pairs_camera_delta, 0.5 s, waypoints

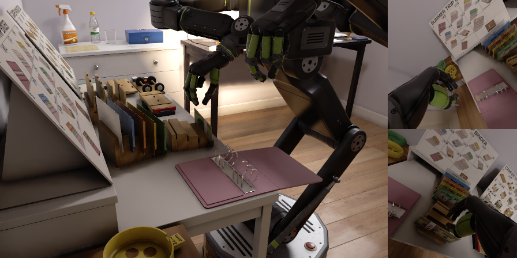R 18 -80 903, -14 93 35, -94 -1 -34, 11, tips 15 34 124, 24 61 125, 6 60 125, -10 40 66, -21 39 59. L 136 -106 610, 0 91 41, 90 -18 40, 11, tips 15 -34 124, 24 -60 125, 6 -61 125, -10 -40 66, -22 -39 59. Base. Camera 418, 0 -91 -41

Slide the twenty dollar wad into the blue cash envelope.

R: position x=+9 y=+47 z=+25 rotation rx=+0.3 ry=+1.0 rz=+1.6 grip=+1 thumb thumb_x=+0 thumb_y=+0 thumb_z=+0 index index_x=-1 index_y=+0 index_z=+0 middle middle_x=+0 middle_y=+0 middle_z=+0 ring ring_x=+0 ring_y=+0 ring_z=+0 little little_x=+0 little_y=+0 little_z=+0 | L: position x=+0 y=+0 z=+0 grip=-1 thumb thumb_x=+0 thumb_y=+0 thumb_z=+0 index index_x=+0 index_y=+0 index_z=+0 middle middle_x=+0 middle_y=+0 middle_z=+0 ring ring_x=+0 ring_y=+0 ring_z=-1 little little_x=+0 little_y=+0 little_z=+0 | base forward=+0 left=+0 turn_left=+0.0
